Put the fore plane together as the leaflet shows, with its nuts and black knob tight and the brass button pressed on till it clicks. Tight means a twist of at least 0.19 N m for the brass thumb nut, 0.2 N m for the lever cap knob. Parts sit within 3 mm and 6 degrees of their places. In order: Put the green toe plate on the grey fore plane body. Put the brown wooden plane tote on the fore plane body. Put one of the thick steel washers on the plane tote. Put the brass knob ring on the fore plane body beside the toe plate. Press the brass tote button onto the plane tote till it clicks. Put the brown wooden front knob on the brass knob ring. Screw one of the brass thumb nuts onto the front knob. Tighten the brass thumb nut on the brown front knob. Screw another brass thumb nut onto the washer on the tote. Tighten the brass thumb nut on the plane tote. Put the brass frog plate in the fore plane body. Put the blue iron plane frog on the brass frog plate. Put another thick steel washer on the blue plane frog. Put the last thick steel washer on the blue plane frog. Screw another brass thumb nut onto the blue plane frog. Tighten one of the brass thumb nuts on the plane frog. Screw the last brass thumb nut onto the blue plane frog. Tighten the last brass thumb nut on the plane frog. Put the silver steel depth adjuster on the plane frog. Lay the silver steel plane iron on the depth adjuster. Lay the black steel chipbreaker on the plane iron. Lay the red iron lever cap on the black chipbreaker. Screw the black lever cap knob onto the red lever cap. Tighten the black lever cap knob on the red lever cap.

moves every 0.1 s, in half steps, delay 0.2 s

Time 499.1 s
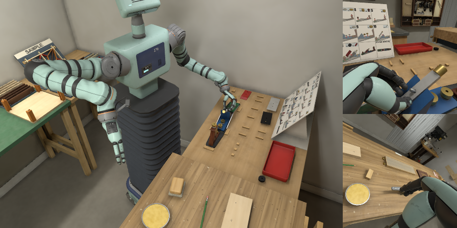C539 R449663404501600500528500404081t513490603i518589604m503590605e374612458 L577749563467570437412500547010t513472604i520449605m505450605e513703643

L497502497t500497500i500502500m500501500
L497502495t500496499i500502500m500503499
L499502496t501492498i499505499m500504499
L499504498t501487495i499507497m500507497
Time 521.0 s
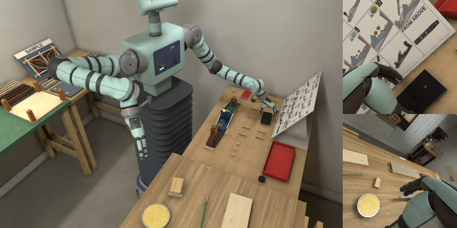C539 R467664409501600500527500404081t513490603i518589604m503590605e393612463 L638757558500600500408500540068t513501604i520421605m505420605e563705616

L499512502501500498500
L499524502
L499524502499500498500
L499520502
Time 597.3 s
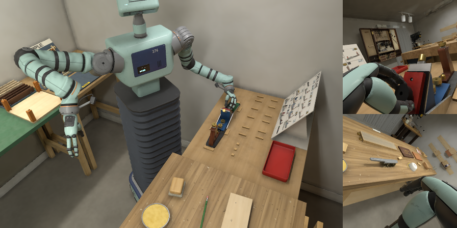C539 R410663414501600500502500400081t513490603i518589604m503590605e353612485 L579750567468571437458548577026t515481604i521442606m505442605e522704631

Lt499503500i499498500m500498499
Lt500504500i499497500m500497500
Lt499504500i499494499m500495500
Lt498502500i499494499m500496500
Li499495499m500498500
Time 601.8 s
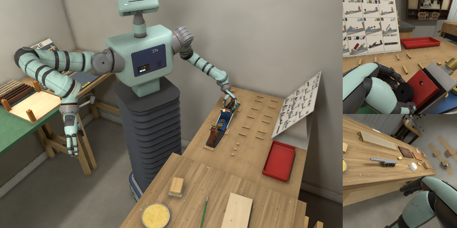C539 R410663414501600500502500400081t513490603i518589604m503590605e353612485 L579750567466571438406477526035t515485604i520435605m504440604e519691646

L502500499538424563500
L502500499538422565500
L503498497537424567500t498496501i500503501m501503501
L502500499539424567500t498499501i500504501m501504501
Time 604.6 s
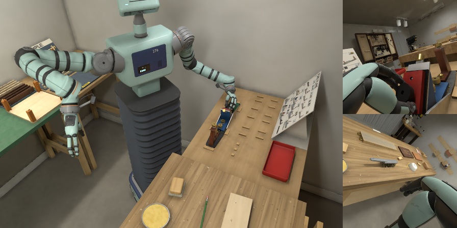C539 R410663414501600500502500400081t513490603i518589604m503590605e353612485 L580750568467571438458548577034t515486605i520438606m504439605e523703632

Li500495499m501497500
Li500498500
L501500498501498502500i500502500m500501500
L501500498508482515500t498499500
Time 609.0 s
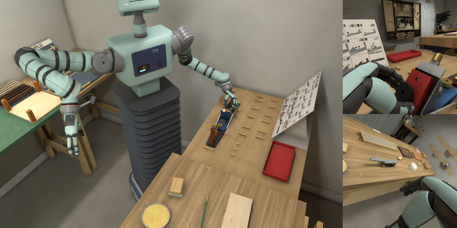C539 R410663414501600500502500400081t513490603i518589604m503590605e353612486 L579750568466571439412498547033t513484604i521438605m505439605e518695642

L500500494527440551500t500496500i499502500m500502500e476522481
L501500496532434557500t500495500i500505500m500504501
L501500498534432557500t500495500i500505500
L502500499523454538500t502499500i499501500m500504501
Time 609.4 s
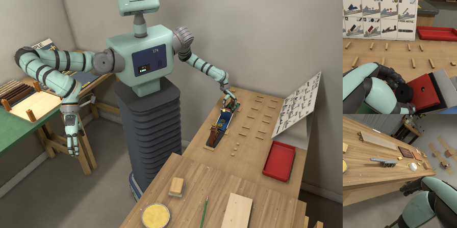C539 R410663415501600500502500400081t513490603i518589604m503590605e353612485 L579750568466570438409460504035t511485604i521436606m505440605e516696642

L503498497507486510500t505494500i498504499m500501500
L501498496488528478500t508485498i497509498m500504498e484496506
L497500497472560451500t505478495i498512498m500508497
L497500497468566443500t503477494i499510498m500510497
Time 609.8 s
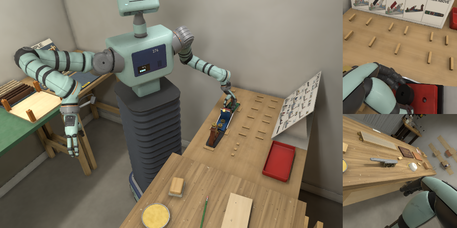C539 R410663414501600500502500400081t513490603i518589604m503590605e353612485 L579750567466571438410457500028t513482604i520440605m505442605e517697640

L500502500470562446500t500479494i499510498m500511496
L502504501470562444500m500512496e494516486
L502502499467568439500t499480494e476556445
L501500498463574433500t497480494
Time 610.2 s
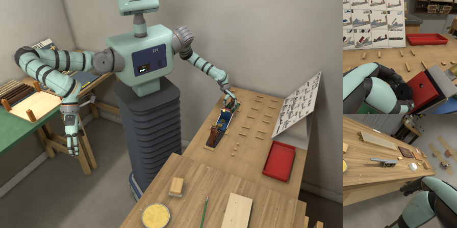C539 R410663415501600500502500400081t513490603i518589604m503590605e353612485 L579750568466571438411496545025t516480604i520441605m505443605e517694643

L501500498461578433500
L501500498468564445500
L502500499483532470500
Lt497480494
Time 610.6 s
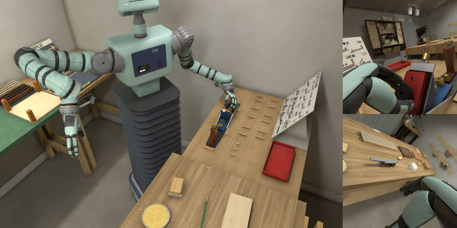C539 R410663414501600500502500400081t513490603i518589604m503590605e353612485 L580750567467571438458548577025t515480604i520441605m505442605e522703631

L500500500
hold
Lt498489497i500506499m500507498
L500502500501498502500t501499500i500501500m500501500
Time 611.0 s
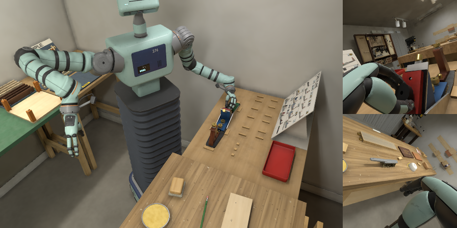C539 R410663414501600500502500400081t513490603i518589604m503590605e353612485 L579750567468571438459549577025t514480604i520441605m505442605e523704631

L500502500508484515500t501501500i500499500m500499500
L500502500522454540500t501501500i499498500m500499500
L500502500533434559500t501502500i499498500m500498500
L498502499536428564500t500502500i499497500m500498500e476458556
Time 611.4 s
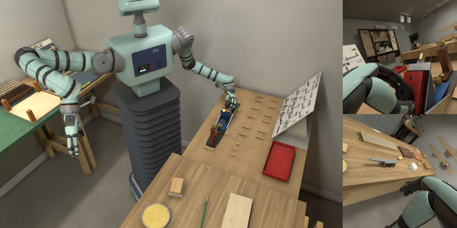C539 R410663414501600500502500400081t513490603i518589604m503590605e353612485 L580750568467571438441535572029t515482604i520439605m505441605e519702634

L498500499535428560500t500504500i500496500m500496500
L499498496530434554500t500503500i500496500e501470532
L500498494527438551500t498498500i500500501m500501500e485508494
L501500496532434557500t498495500i500504500m500504500
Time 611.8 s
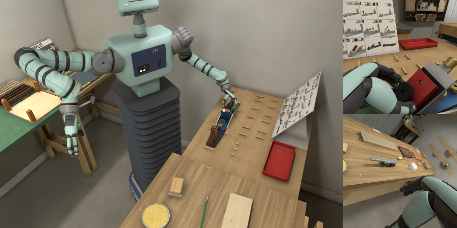C539 R410663415501600500502500400081t513490603i518589604m503590605e353612485 L579750568466571438407484533035t515485604i520436605m505438605e517693644

L501500498535428560500
L502500499526448541500t501499500i500501500m500504501
L502500499512478516500m500504501
L501498496492520485500i498502499m500504500
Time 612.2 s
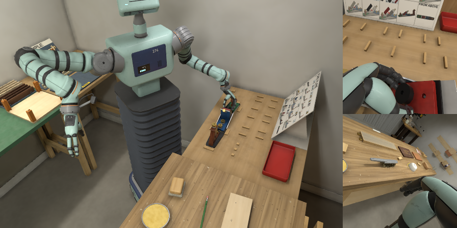C539 R410663414501600500502500400081t513490603i518589604m503590605e353612485 L579750568467571438416448484036t506486604i522434606m505442605e518698640

L499498496473556455500m500505500e480484519
L499498498466566443500t505490499i499504499m500502499
L499498498468562445500t503483497i499507499m500505498
L501500498472562446500t503477493i499511498m500509496e503502497
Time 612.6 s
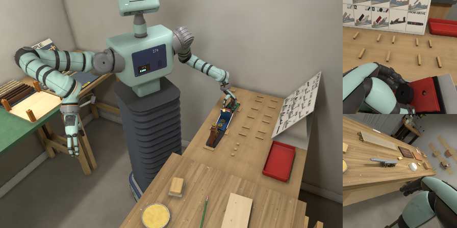C539 R410663415501600500502500400081t513490603i518589604m503590605e353612485 L579750568466571438406472519031t512484605i520436605m505444605e516694643

L501500496469568441500t502479494m500511496
L501498496462574435500t501481494i500510498m500513495e496560434
L499496496461576433500
L499496496465566440500t500482494
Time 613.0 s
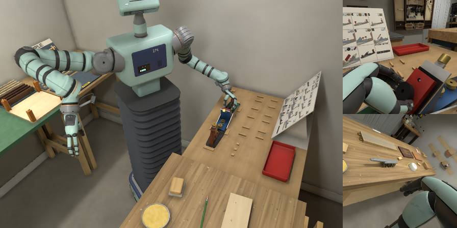C539 R410663414501600500502500400081t513490603i518589604m503590605e353612485 L580750568467571438433528569024t513478604i520440604m505444605e516700637

L499496498481538465500
L496496499494514490500
hold
hold
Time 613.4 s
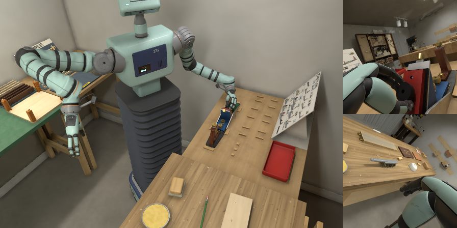C539 R411663414500600500502500400081t513490603i518589604m503590605e353612485 L580750567467571437460549577024t512479604i520441605m505445605e523704630

L496498499501498502500t501487497i499505499m500508497
L496498499504492507500t501497500i500501500m500502500
L496498501517466530500t501501500i500499500m500499500
L496498501530440554500t501501500i500498500m500499500
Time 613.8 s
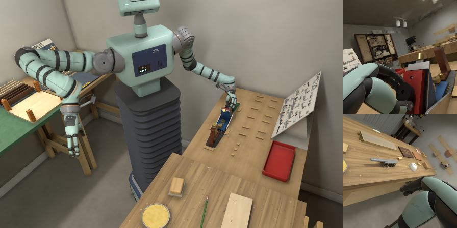C539 R410663414500600500502500400081t513490603i518589604m503590605e353612485 L580750567467571438452544576025t511480604i520441605m505444605e522704631

L496500501536428564500t502502500i500498500m500498500e461464551
L496500499536424564500t501502500i500497500m500498500e487454554
L497498497533428559500t501504500i500496500m500497500e506458545
L497498495530434556500t501502500e499488512
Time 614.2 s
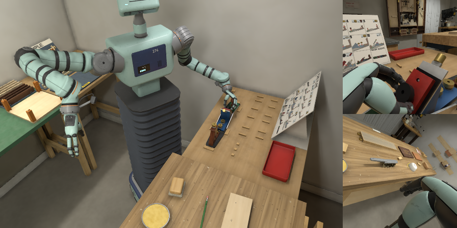C539 R410663414501600500502500400081t513490603i518589604m503590605e353612485 L579750568466571438410494542031t512483604i521438605m506440605e516696641

L501500496531434559500t502491499i499503500m500505499
L502500499534428562500t502481496i499509499m499509498
L502500499529442546500t502480496i499510499m499509498e514524473
L502500499517470521500t503484497m500506499
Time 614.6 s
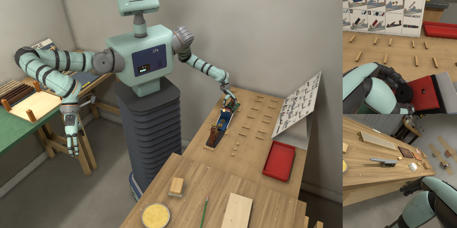C539 R410663414501600500502500400081t513490603i518589604m503590605e353612485 L579750567466570437412453496030t511481604i521435605m505442604e517697641

L502500501496510491500t505483496i497511498m500506498
L500502500477550458500t507482496i496511498m500507498
L500502500468566443500t506481495i497512498
L501500498470564444500t502481495m500508498
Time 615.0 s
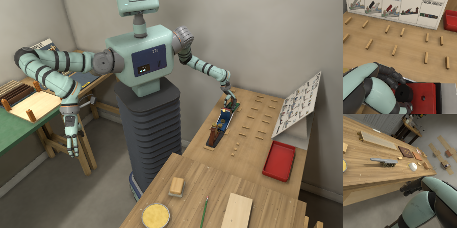C539 R410663414501600500502500400081t513490603i518589604m503590605e353612485 L579750567466570438407463510027t514480604i521437605m505443604e516696641

L502500499472558446500t500481494i498512497m500508497e503496503
L502502499469564441500e483538464
L503500497465572434500t498479493i499513497m500510496e489558437
L501498496463576433500e519554433
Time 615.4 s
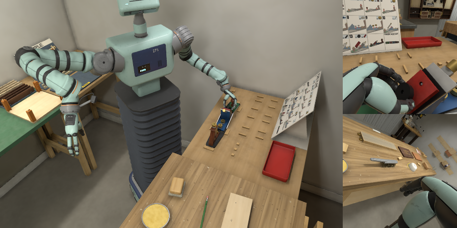C539 R410663415501600500502500400081t513490603i518589604m503590605e353612486 L579750568466571438414504552026t516479604i519436605m504444604e516696641

L499498498464572438500
L499498498476546460500t496479493i501520496m501508497
Lt495479494i502520497m501507498
L492496500499506496500
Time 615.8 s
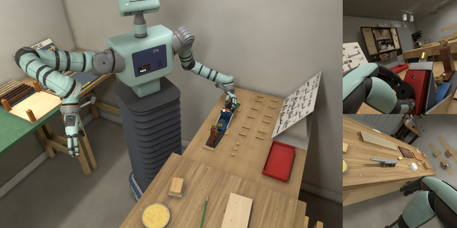C539 R411663414500600500502500400081t513490603i518589604m503590605e353612485 L581750567468571437456548576028t516479604i516431606m505446604e522704630

L490494499
Lt498485496i501515498m500504499
L490496499500502500500t500495499i501505500m500502500
L490496499501502502500t502501500i501499500m500500499
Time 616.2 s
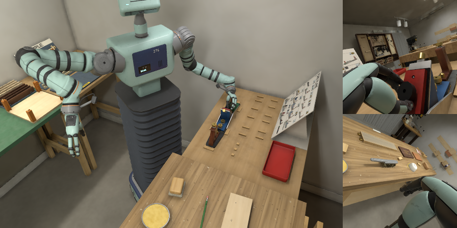C539 R411663414500600500502500400081t513490603i518589604m503590605e353612485 L581750567468571437458549577028t512479604i516432606m506445604e523704630

L492496500501500502500t502502500i501498500m500499500
L494498498505494505500t503502500i499494500m500499499
L494500498517470528500m500499500
L496500499527444551500t502501500
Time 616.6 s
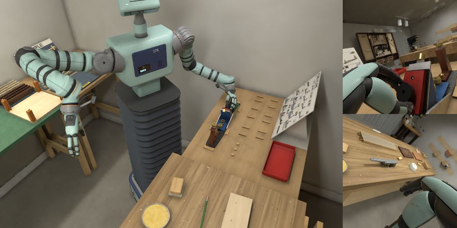C539 R410663414501600500502500400081t513490603i518589604m503590605e353612485 L580750567468571437455546576032t512482604i517431606m505443605e522704631

L496500499533432559500t503500500
L496500499535430560500t501500500i503499499m500499500e489454555
L496498499532434557500i503501500e504458545
L497496495529438552500t500501501i503502500e491492510
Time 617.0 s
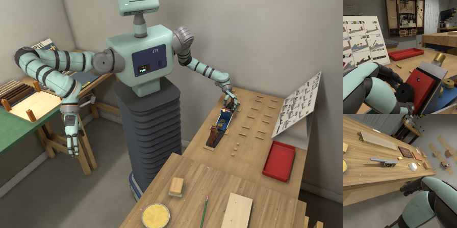C539 R410663415501600500502500400081t513490603i518589604m503590605e353612485 L579750568466571439411496545035t513482604i518428605m505441604e516697641

L501498496521454537500i501505500m500499501
L502500499510476515500t500501500m500499501
Li500504500
L500500500500500500500i500505500
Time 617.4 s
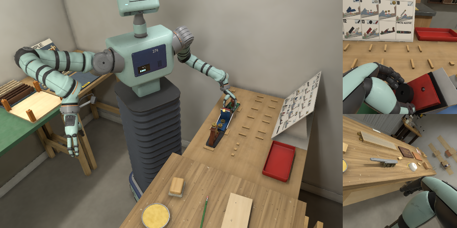C539 R410663414501600500502500400081t513490603i518589604m503590605e353612485 L579750567467571438406472518036t512485605i520432605m505440605e514696642

L500500500493516488500i500505500
L502500499485532473500t501500500i500505500e507492506
L502500499481540465500i500505500
L501498498479542463500i500505500e497514487
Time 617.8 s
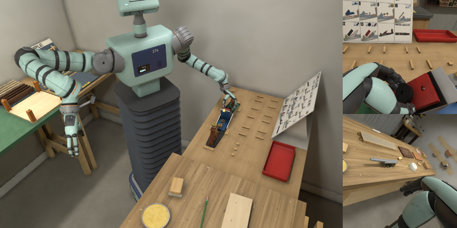C539 R410663414501600500502500400081t513490603i518589604m503590605e353612485 L579750567467571438407487535033t513484604i520438605m505440605e515695643

L501500498480542461500i500506500
L501500498480544461500t500493499i500505499m500503500
L498498499479544463500t501481496i499510497m500508498
L498498499479544463500t502470491i499516495m500512495
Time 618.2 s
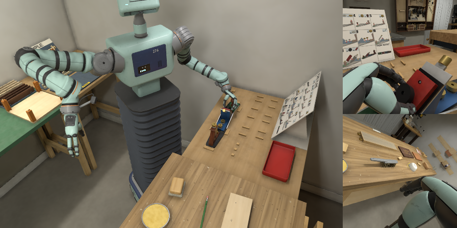C539 R410663414501600500502500400081t513490603i518589604m503590605e353612486 L580750567468571437421516559035t514486605i520437606m505440605e515699638

L496498499480546461500i499519495
L496498499482544462500t501475491i500521495m499509496
L494496498487532473500i501523495m499507498
L490492497495516488500t501477492m500505499
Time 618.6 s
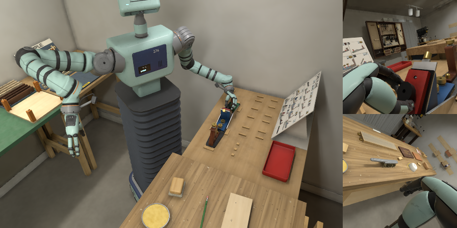C539 R411663414500600500502500400081t513490603i518589604m503590605e353612485 L581751568468571437452545575026t514479604i517434606m505447602e521704632

L486490498i501521496m500503500
hold
L485492502500504500500
Li500519495
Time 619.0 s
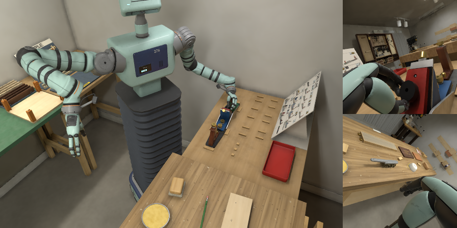C539 R411663414500600500502500400081t513490603i518589604m503590605e353612486 L581751567468571437458549576017t508474602i517436606m505452602e523704631

Lt507486495i501517496m500499500
L487492501504502501500t506498500i501509498m500492502
L487492501503500503500t505509502i502502499m501485503
L487494501503498503500t506512502i502500499m501485503
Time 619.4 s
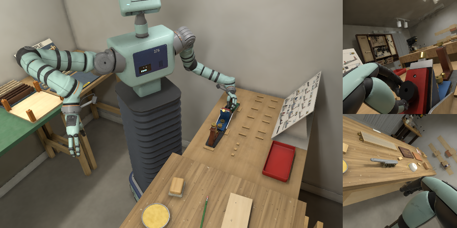C539 R411663414500600500502500400081t513490603i518589604m503590605e353612486 L581751567468571437457548576020t507475603i516436606m505448603e523704631

L489494501513480520500t507512502i503500500
L491496502525454543500t507502501i504499500m500500501
L496498501532438555500t502498500m500504500
L498500501533432559500t500497500i501498500e479458552
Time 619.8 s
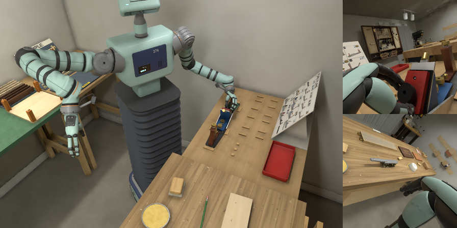C539 R410663414501600500502500400081t513490603i518589604m503590605e353612485 L580750567467571438437533571038t513486605i519435605m505436605e518702635

L502500501523450542500m500505500
L503498497510476517500m500504500
Lm500504500
L501498498499500498500m500505500
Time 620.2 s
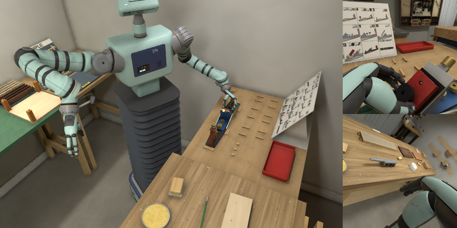C539 R410663414501600500502500400081t513490603i518589604m503590605e353612485 L579750568467571438411499546033t512484605i520433605m505443605e516695642

L501498498495512488500
L501498498488526478500t500497500i500501500m500501500
L501500498483534470500t501486497i499507499m500505498
L501498498482536468500t501476493i499512498m500509495
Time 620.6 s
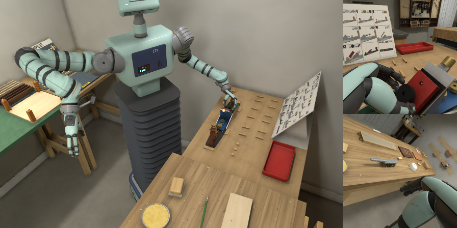C539 R410663414501600500502500400081t513490603i518589604m503590605e353612485 L580750568467571438419512557032t514483605i520433605m505445606e516697640

L499498498482536470500t501470489i499514497m499513494
L501498496483536470500t501473490i499510498
L501496496484536468500t500472490i499510498m500516493
L501496498484536468500i499511498
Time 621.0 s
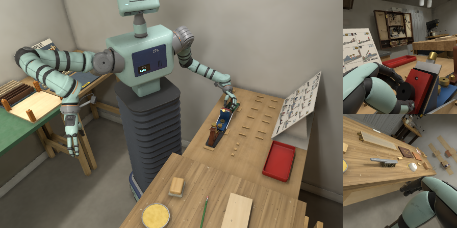C539 R410663414501600500502500400081t513490603i518589604m503590605e353612486 L579750568467571438443538573024t515479604i520440604m504446605e518702634

L501496498490526478500
hold
hold
Lt500474491i499508498m498514494
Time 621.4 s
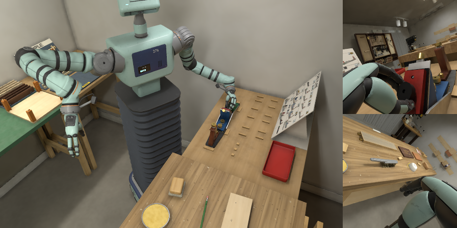C539 R411663414500600500502500400081t513490603i518589604m503590605e353612485 L580750567467571438459549577024t514480604i520441605m507446605e523704631

L498498499501498502500t500488497i499504499m499507498
L498498499501496502500t501500500i500499500m501500500
L498498499504492507500t501501500i500499500m501499500
L498498499515468529500t501502500i500498500m501499500
